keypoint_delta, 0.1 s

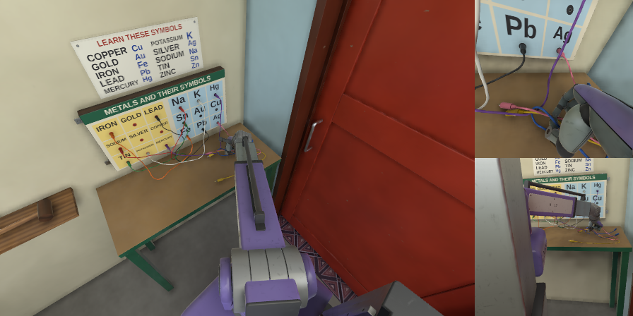R -62 832 791, -38 92 -6, 3 7 100, 0, tips 18 39 104, 20 52 103, 7 32 70, -8 29 64, -17 31 56. Base. Camera 855, 0 74 67, 100 0 0

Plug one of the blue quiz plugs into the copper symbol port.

R509499499502502499502502499t501511494i503490493m500500500r500500499l500500501
